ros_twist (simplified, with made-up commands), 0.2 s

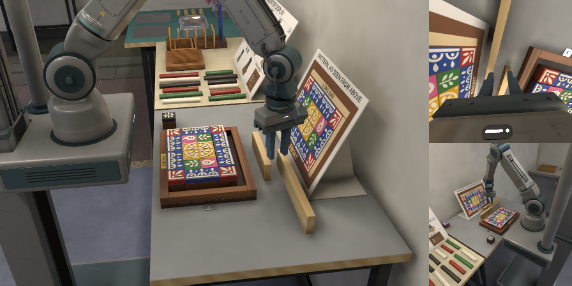R 533 -115 85, 0 0 -100, -94 -35 0, 28. Base. Camera 308 -972 640, 7 85 -52, 99 -10 -3

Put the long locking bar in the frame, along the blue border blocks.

twist: {linear: {x: 0.079, y: -0.079, z: 0.000}, angular: {x: 0.02, y: 0.02, z: -1.08}}
gripper: {position: 0.028}
cmd_vel: {linear: {x: 0.000, y: 0.000}, angular: {z: 0.00}}
